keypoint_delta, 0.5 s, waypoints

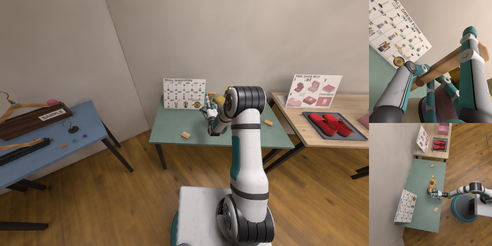R 188 627 729, -1 0 100, 100 2 1, 17, tips 0 -17 146, 98 -32 142, 9 14 145, -9 13 145, -91 -30 145. Base. Camera 897, 0 76 65, 100 0 0

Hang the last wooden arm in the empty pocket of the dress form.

R501503500497498499506498499t500532476i502500499m508475489r495474486l500500500 B500500500
